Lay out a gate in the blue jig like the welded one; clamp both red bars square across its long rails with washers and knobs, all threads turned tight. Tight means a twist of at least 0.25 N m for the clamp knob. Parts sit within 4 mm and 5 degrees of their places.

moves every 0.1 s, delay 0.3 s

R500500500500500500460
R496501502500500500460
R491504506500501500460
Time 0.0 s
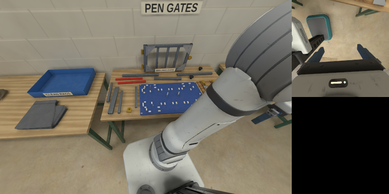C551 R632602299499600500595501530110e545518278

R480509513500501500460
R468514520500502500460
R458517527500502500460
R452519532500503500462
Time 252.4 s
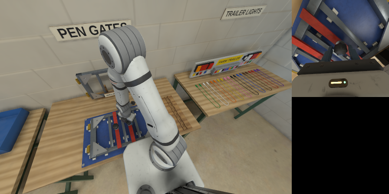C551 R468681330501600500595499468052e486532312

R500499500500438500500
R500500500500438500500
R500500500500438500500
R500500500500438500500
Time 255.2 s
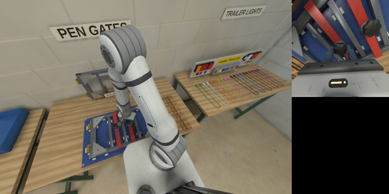C551 R468681330500600499406500533041e486532313

R499500500500563500500
R499500500500563500500
R499500500500563500500
R499500500500563500500
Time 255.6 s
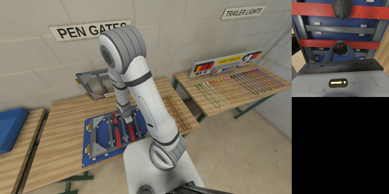C551 R469681330500600500478500597041e486532313

R499500501500563500500
R499500501500563500500
R499500501500563500500
R499500501500563500500
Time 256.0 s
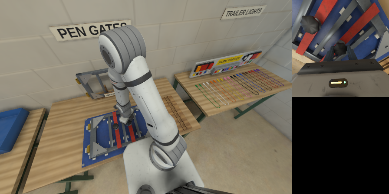C551 R469681330501600500561500579041e486532313

R499500501500563500500
R499500501500563500500
R500500501500563500500
R500500501500563500500
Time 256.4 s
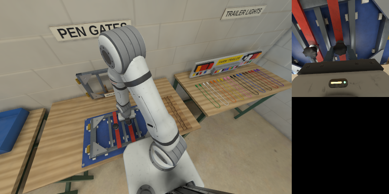C551 R469681330501600500599499513041e486532313

R500500501500563500500
R500500501500563500500
R500500501500563500500
R501500501500562500500
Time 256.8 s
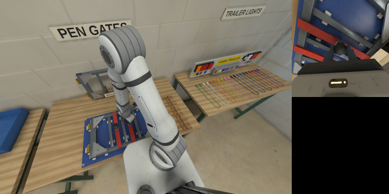C551 R468681330501600499572499431041e486532313

R501500501500562500500
R501500500500549500500
R501500500500526500500
hold
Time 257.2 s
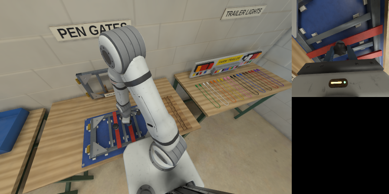C551 R468681330500600499480499402041e486532313

hold
hold
R501500500500500500510
hold
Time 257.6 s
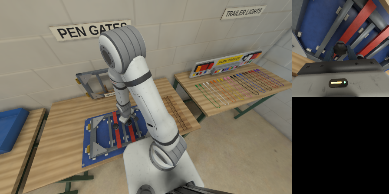C551 R468681330500600499449499414041e486532313

hold
hold
R499500500500486500500
R499500500500462500500
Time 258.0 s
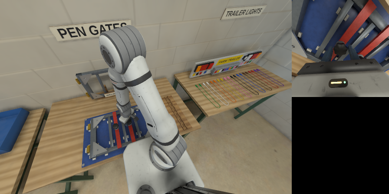C551 R468681330500600499448499414051e486532313

R500500500500445500500
R500500500500439500500
R500499500500438500500
R500499500500438500500
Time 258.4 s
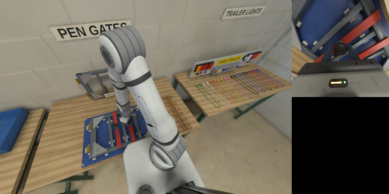C551 R468681330501600499491499400051e486532313

R500500500500438500500
R500500499500438500500
R500500500500437500500
R500500500500437500500
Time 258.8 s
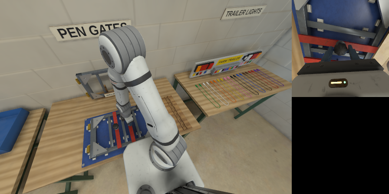C551 R468681330501600499571499430051e486532313

R501500500500438500500
R500500500500438500500
R500500500500438500500
R500500500500438500500
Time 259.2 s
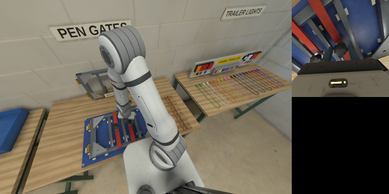C551 R468681330501600500599499512051e486532313

R500500500500438500500
R500499500500438500500
R500499500500438500500
R500500500500438500500
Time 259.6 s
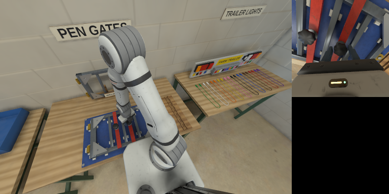C551 R468681330500600500553500585051e486532313

R500500500500438500500
R500500500500437500500
R500500500500437500500
R501500500500438500500
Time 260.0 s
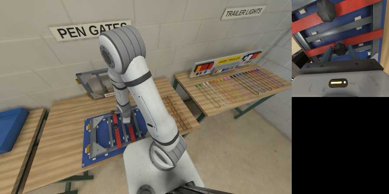C551 R468681330500600499468501595051e486532313

R500500500500438500500
R500499500500438500500
R500500500500438500500
R500500500500438500500
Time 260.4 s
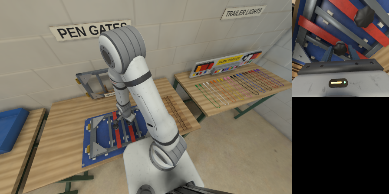C551 R468681330500600499406501535051e486532313

R500500500500451500460
R500499500500474501460
R500500500500493501460
R500500500500500500460
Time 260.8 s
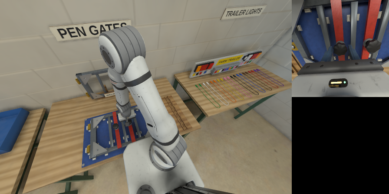C551 R468681330501600499408500460051e486532313

R500500500500501500490
R500500500500500500490
R500500500500513500490
R500500500500537500500
